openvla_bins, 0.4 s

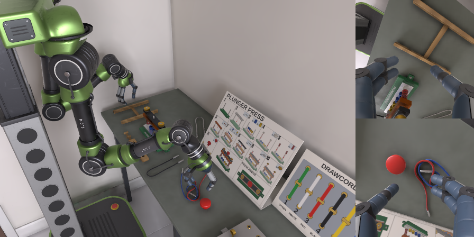R 83 246 1086, 5 81 58, -87 -26 42, 55, tips 0 -37 146, 12 36 147, -12 36 147. L -259 -103 1523, 4 82 57, 59 -48 65, 54, tips 0 36 145, 12 -36 146, -12 -36 146. Base. Camera 1679, -4 -82 -57

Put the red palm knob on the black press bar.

140 148 114 127 129 131 112 128 128 128 128 128 128 128 128 128 128 128 128 128 128 128 110 128 128 128 128 128 128 128 128 128 128 128 128
